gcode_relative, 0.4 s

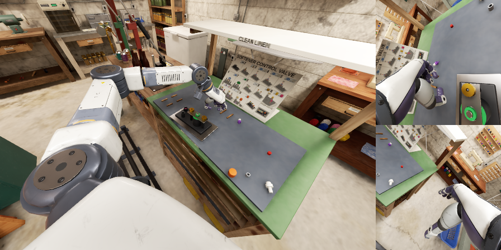R 289 -346 1195, 0 0 -100, 100 0 0, 96, tips 15 -12 123, 21 106 124, 4 106 125, -13 107 122, -28 104 102. L 606 246 971, 15 12 -98, -44 90 4, 15, tips 17 -26 107, 17 -68 107, 7 -44 74, -10 -41 66, -21 -39 59. Base. Head 37 47. Camera 113 48 1401, 54 41 -73, 60 -80 0

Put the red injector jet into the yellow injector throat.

T2 G91 G1 X1.8 Y-107.7 Z-27.5 A-0.5 B-0.1 C6.4 S14.7
